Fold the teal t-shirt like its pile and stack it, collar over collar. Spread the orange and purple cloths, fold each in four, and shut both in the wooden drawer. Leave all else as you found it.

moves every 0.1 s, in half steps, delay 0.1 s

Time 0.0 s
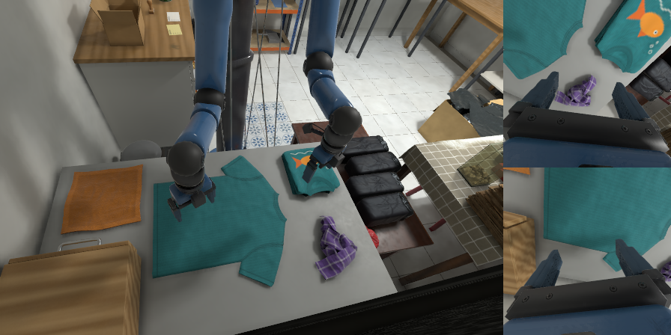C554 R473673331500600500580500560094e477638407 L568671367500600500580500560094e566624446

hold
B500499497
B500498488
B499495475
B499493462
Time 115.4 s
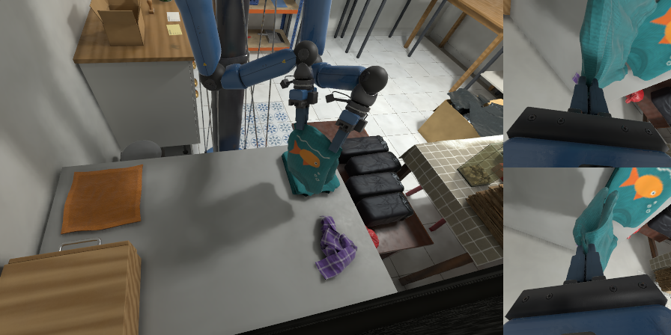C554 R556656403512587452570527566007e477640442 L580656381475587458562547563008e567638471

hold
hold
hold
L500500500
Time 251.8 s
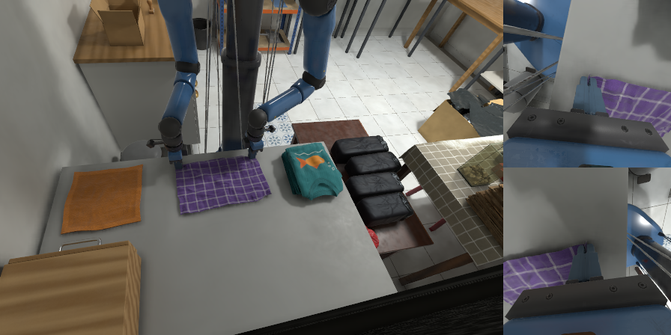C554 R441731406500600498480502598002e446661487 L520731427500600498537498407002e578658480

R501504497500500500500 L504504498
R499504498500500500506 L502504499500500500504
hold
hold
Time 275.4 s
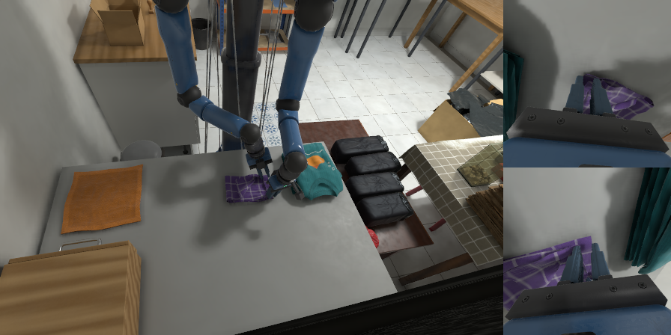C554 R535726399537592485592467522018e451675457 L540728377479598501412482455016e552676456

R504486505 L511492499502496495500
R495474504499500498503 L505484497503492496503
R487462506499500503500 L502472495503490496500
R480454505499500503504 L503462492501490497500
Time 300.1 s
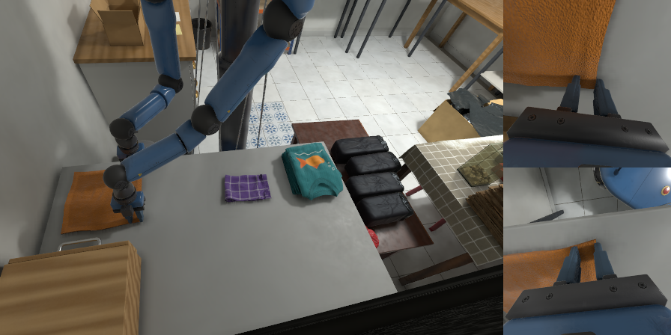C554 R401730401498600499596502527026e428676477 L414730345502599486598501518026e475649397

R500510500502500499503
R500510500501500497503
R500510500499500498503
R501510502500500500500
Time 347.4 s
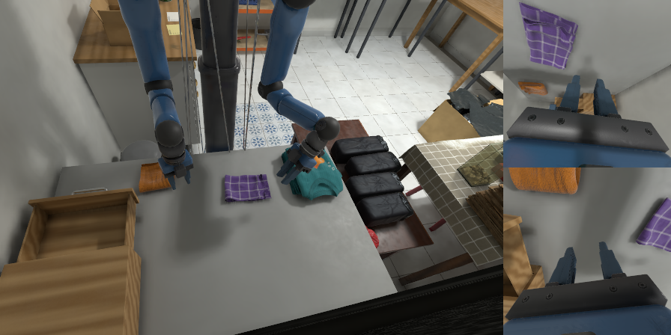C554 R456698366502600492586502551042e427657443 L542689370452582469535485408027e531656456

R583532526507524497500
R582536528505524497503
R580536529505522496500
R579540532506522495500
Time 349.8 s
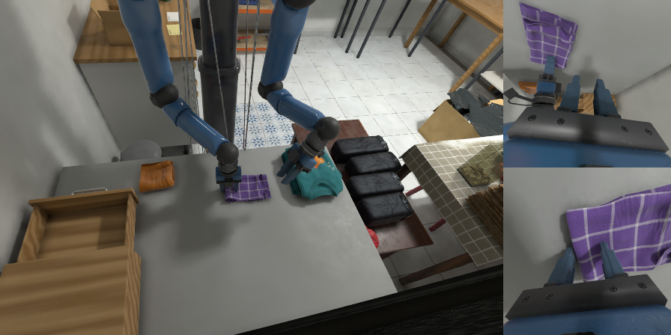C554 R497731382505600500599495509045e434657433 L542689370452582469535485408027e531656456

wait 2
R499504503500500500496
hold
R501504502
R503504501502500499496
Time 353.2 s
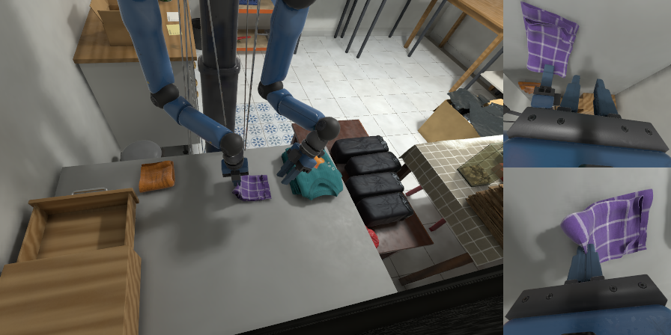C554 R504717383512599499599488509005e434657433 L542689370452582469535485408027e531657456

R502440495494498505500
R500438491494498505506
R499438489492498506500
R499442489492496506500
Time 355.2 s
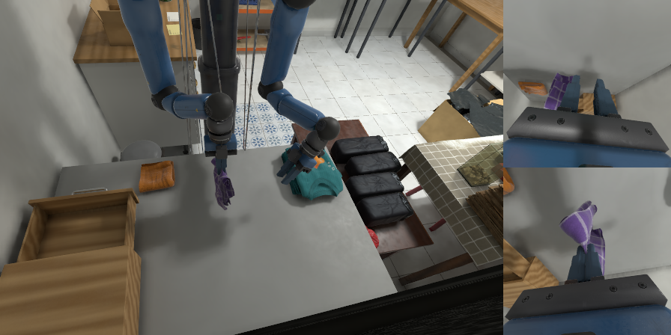C554 R489677367504597476598500517005e436657430 L542689370452582469535485408027e531656456

R500478500e500478500 L500478500e500478500
R500462500e500464500 L500462500e500464500
R501452502e502458499 L501452502e500458500
R501448502e503458496 L499450503e500458500
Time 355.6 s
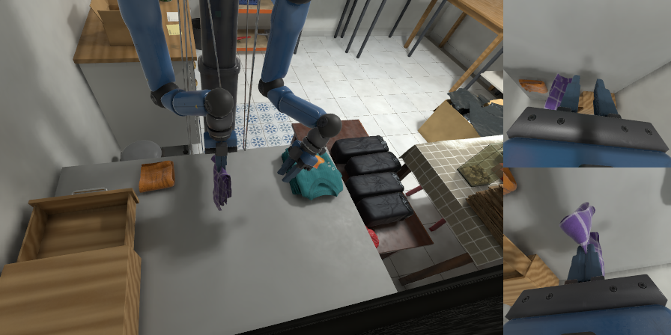C554 R489673367504597476598500517005e436652430 L542684370452582469535485408027e531652456

R500454500e502458499 L500454500e500458500
R500464500e498458501 L500464500e500458500
R500478500e495466504 L500478500e499464503
hold
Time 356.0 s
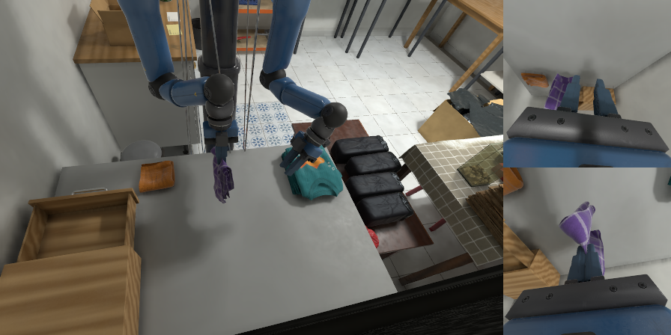C554 R490663367504597476598500517005e436643430 L542674371452582469535485408027e531643456

hold
hold
hold
R500498500
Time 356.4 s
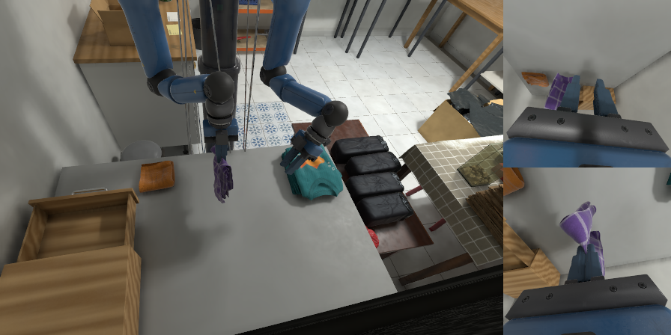C554 R490662367504597476598500517005e436641430 L542673371452582469535485408027e531641456

hold
hold
hold
hold
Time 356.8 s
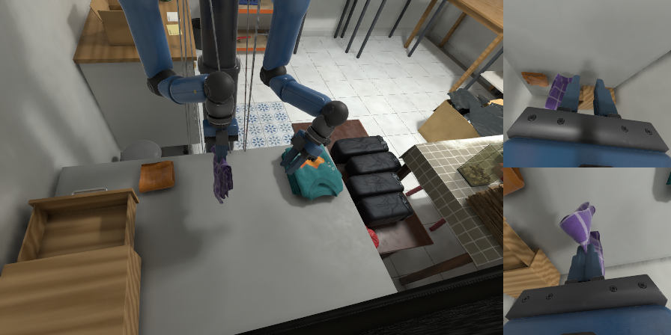C554 R490662367504597476598500517005e436641430 L542673371452582469535485408027e531641456

hold
hold
hold
hold
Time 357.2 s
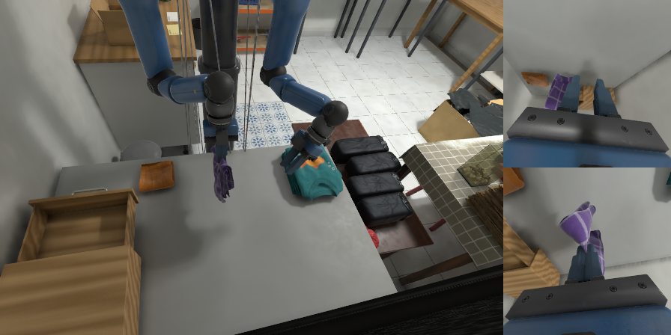C554 R490662367504597476598500517005e436641430 L542673371452582469535485408027e531641456

hold
hold
hold
hold
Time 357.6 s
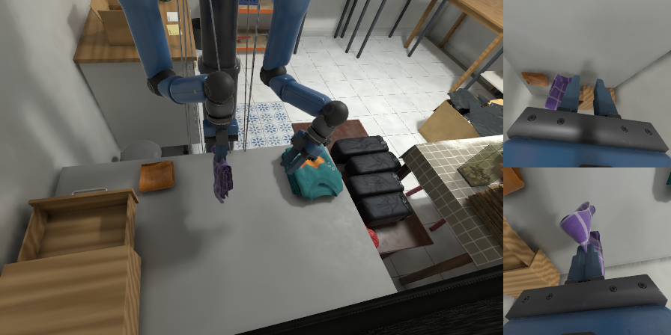C554 R490662367504597476598500517005e436641430 L542673371452582469535485408027e531641456

hold
hold
hold
R471494485497498499500
R440488471
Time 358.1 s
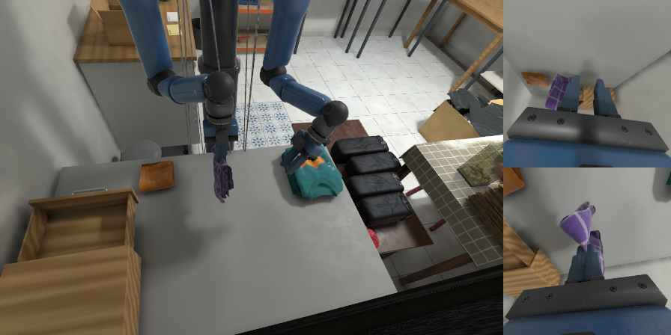C554 R490662367504597476598500517005e436641430 L542673371452582469535485408027e531641456

R428486465495500498500
R431486466
R432488468496498500500
R432488468496498500500
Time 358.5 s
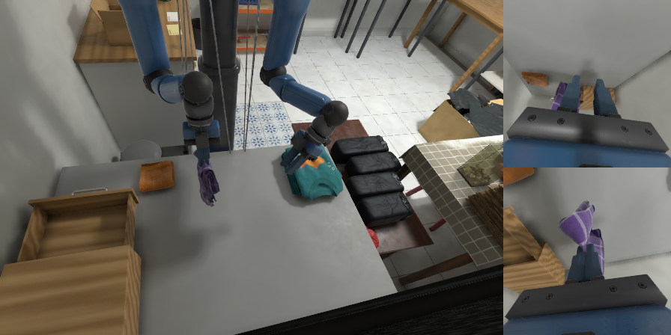C554 R476659360506596474598499518005e432641433 L542673371452582469535485408027e531641456

R435490469496498500500
R435492471494500501500
R436496472494500501500
R435498473496498500500
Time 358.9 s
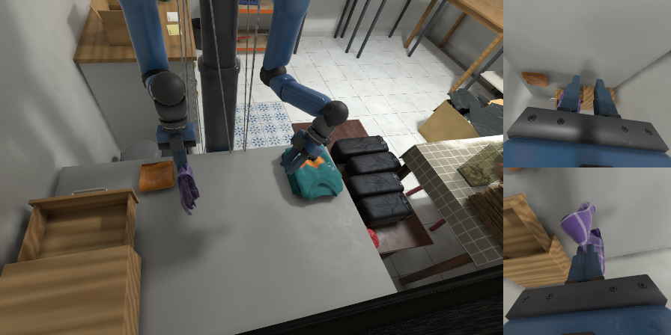C554 R461657353507595470598499520005e430641434 L542673371452582469535485408027e531641456

R435498475
R437498474
R438498476
R438500476
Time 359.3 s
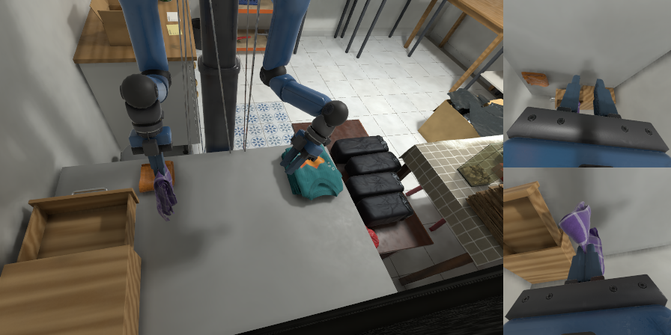C554 R447657347508595469598499521005e430641433 L542673371452582469535485408027e531641456

R438500476
R438498476
R439500478501500502500
R442500479
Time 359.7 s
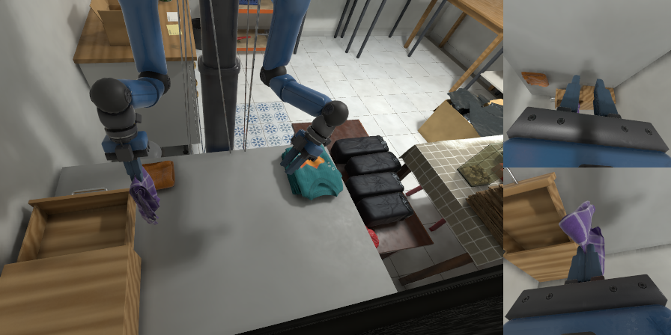C554 R433657341508595469598499521005e429641429 L542673371452582469535485408027e531641456

R442500479
R440498480501498502500
R441498481
R442500481
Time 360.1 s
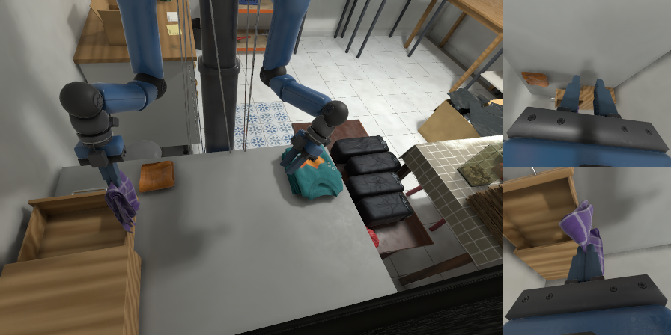C554 R420657337508595469598499521005e427640423 L542673371452582469535485408027e531641456

R443500482
R447498485
R467500491
hold
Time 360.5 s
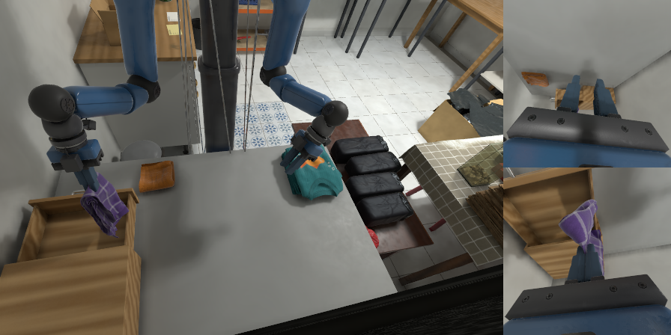C554 R407657333508595470598499522005e423639418 L542673371452582469535485408027e531641456

hold
hold
hold
hold
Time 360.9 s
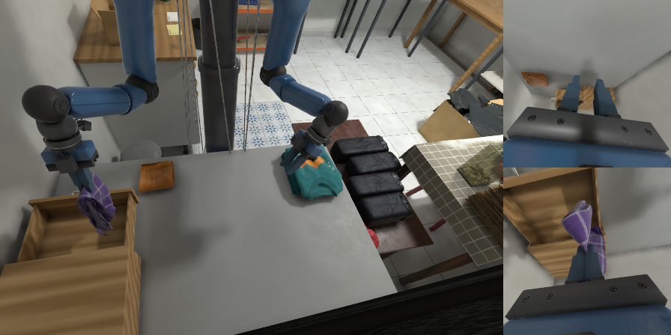C554 R406657332507595470598499522005e423639417 L542673371452582469535485408027e531641456

hold
hold
hold
hold
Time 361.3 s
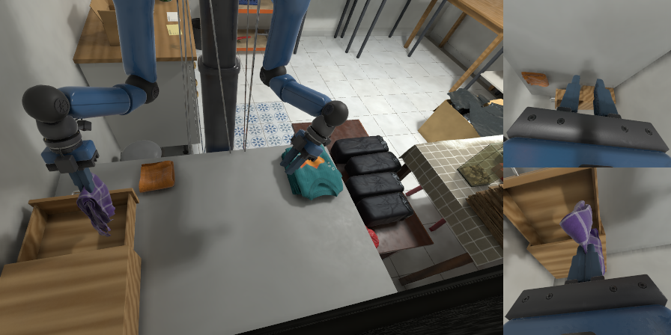C554 R406657332507595470598499522005e423639417 L542673371452582469535485408027e531641456

hold
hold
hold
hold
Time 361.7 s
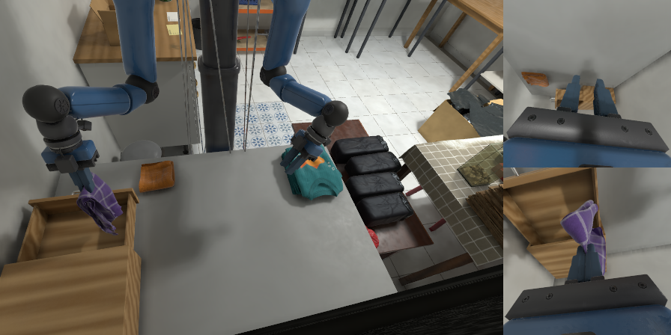C554 R406657332507595470598499522005e423639417 L542673371452582469535485408027e531641456

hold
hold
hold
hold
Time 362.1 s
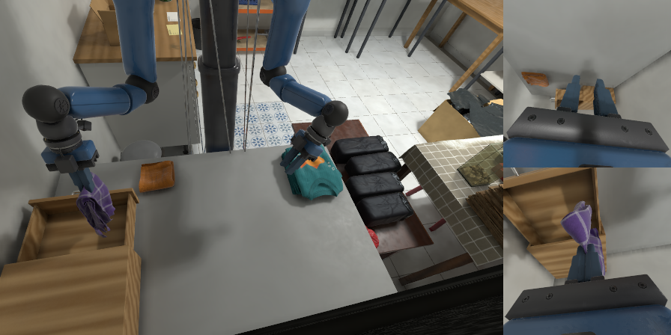C554 R406657332507595470598499522005e423639417 L542673371452582469535485408027e531641456

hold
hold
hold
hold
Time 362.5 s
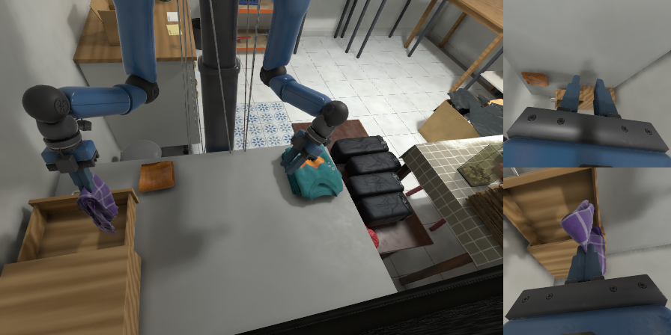C554 R406657332507595470598499522005e423639417 L542673371452582469535485408027e531641456

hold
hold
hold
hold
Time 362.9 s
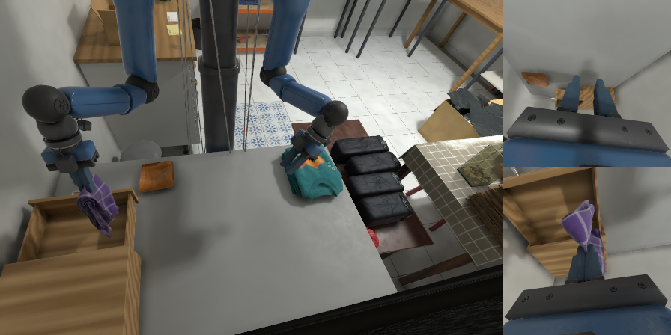C554 R406657332507595470598499522005e423639417 L542673371452582469535485408027e531641456

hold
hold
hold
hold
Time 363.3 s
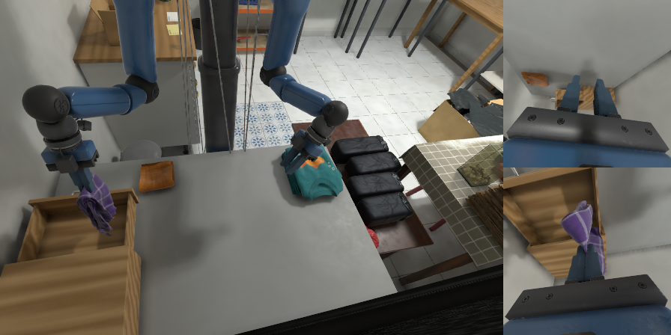C554 R406657332507595470598499522005e423639417 L542673371452582469535485408027e531641456

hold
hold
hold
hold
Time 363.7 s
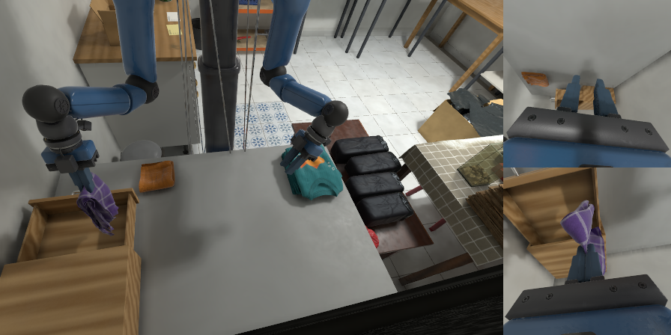C554 R406657332507595470598499522005e423639417 L542673371452582469535485408027e531641456

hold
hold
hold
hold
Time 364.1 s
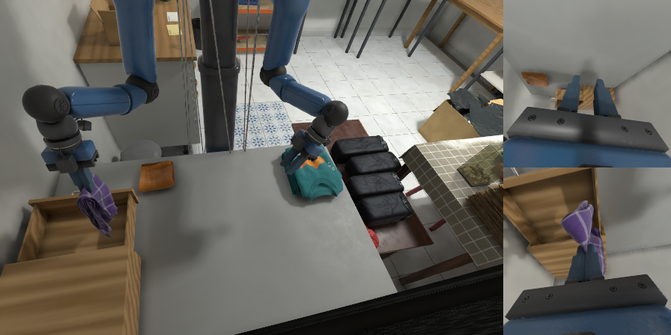C554 R406657332507595470598499522005e423639417 L542673371452582469535485408027e531641456

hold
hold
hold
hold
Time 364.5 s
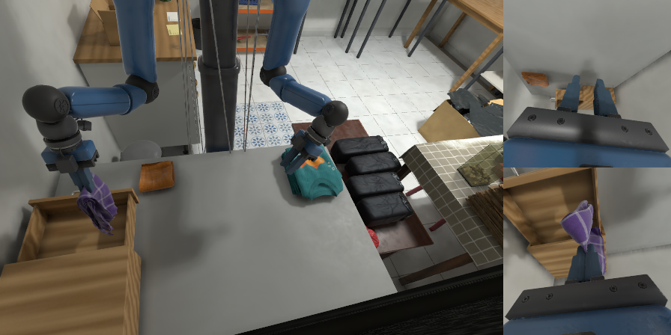C554 R406657332507595470598499522005e423639417 L542673371452582469535485408027e531641456

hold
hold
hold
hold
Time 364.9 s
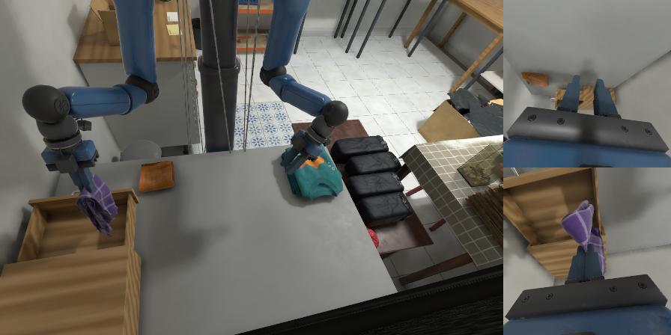C554 R406657332507595470598499522005e423639417 L542673371452582469535485408027e531641456

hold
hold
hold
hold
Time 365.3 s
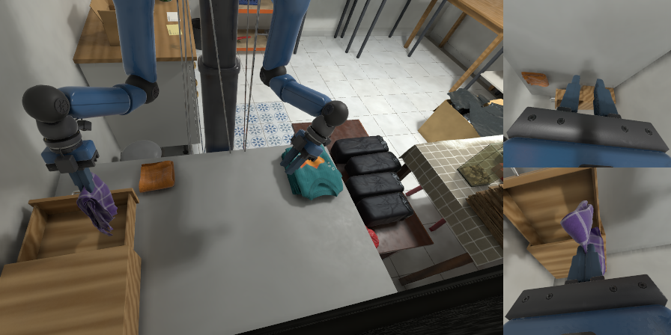C554 R406657332507595470598499522005e423639417 L542673371452582469535485408027e531641456

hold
R500502500 L500502500
R500512500e499514498 L500514500e500514500
R500528500e498530496 L500528500e500532500
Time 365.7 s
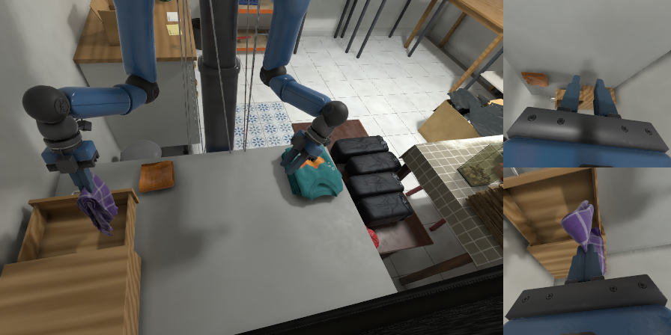C554 R406657332507595470598499522005e423639417 L542674370452582469535485408027e531641456

R500536500e498540496 L500536500e500540500
R500532500e499534498 L500532500e500536500
R500520500e499522498 L500520500e500522500
hold
